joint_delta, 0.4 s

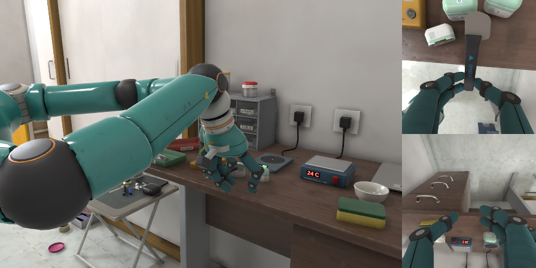R joints 115 53 -55 81 78 -84 -84, 684 -96 102, 34 21 -92, -71 70 -10, 38, tips 0 -28 145, 12 27 146, -12 27 147. L joints 124 36 -68 56 -99 100 3, 666 77 60, 7 11 -99, 73 -69 -2, 13, tips 0 16 145, 12 -15 146, -12 -15 146. Torso joints 269. Camera 536 -670 365, 11 96 -25, 99 -12 0

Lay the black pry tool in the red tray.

R500500500500500500500501t500499500i500500500m500500500 L482629524630532527442487t500475487i500522490m500520491
